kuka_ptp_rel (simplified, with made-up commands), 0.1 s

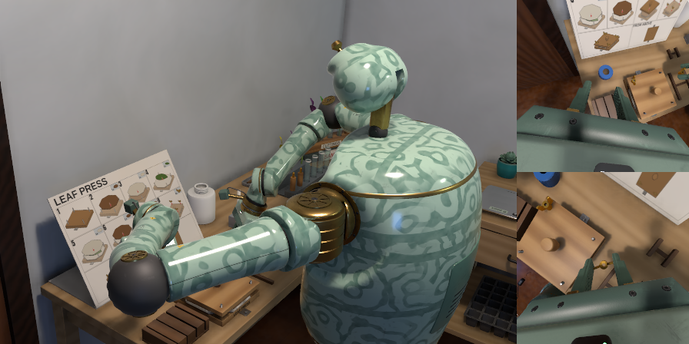R joints 95 31 -121 110 71 -50 -119, 452 -76 911, 28 30 -91, 74 -68 0, 34. L joints 92 70 -102 127 73 -55 -127, 468 244 1022, 52 -30 -80, -49 -87 0, 42. Torso joints 383. Base. Camera -338 1020 1759, 50 -76 -42, -83 -56 4

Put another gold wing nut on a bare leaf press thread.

R: PTP_REL {A1 -0.17, A2 -1.12, A3 0.79, A4 1.94, A5 -0.87, A6 -5.22, A7 10.45}
R: GRIP(0.0)
L: PTP_REL {A1 -0.01, A2 0.03, A3 -0.01, A4 -0.03, A5 0.02, A6 0.05, A7 -0.07}
